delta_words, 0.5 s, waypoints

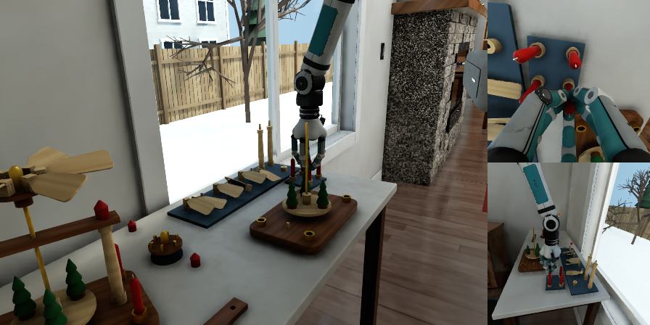R 185 348 1005, 0 100 0, 4 0 -100, 9, tips 0 -11 147, 12 -4 147, 7 10 147, -7 10 146, -11 -3 147. Base. Camera 423, -2 31 95, 100 5 0

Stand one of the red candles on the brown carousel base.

R right 5 up 26 near 50 close 9t500511493i484505490m491486490r509487491l516505490
